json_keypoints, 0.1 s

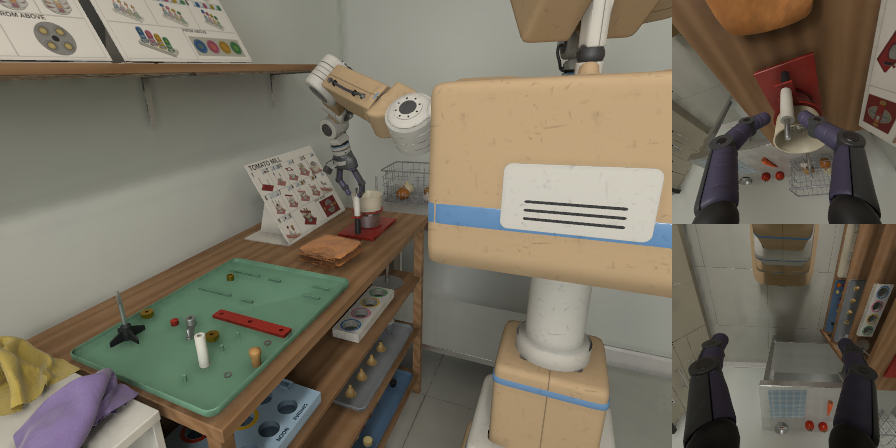R 284 14 329, 0 0 -100, 0 100 0, 126, tips 0 -74 146, 0 74 147. L 428 614 164, 30 -9 -95, 29 96 0, 32, tips 0 25 146, 0 -24 147. Base. Camera -770 26 518, 83 46 -33, 47 -88 -5
{"right": {"points": [284.7, 14.6, 448.6, 284.3, -58.6, 328.7, 284.3, 87.5, 328.5], "thumb": [0.0, -74.4, 146.1], "index": [0.0, 73.7, 146.7]}, "left": {"points": [392.4, 624.5, 277.5, 435.9, 638.2, 163.5, 421.0, 588.9, 163.6], "thumb": [0.0, 24.5, 146.0], "index": [0.0, -23.6, 147.0]}, "base": [0.0, 0.0, 0.000]}

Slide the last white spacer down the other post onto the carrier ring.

{"right": {"points": [283.7, 14.8, 448.8, 283.5, -58.5, 328.9, 283.5, 87.6, 328.7], "index": [0.0, 73.6, 146.8]}, "left": {"points": [348.4, 621.5, 278.5, 390.6, 638.5, 164.5, 379.5, 588.1, 164.6], "thumb": [0.0, 24.6, 146.0], "index": [0.0, -23.7, 146.9]}}
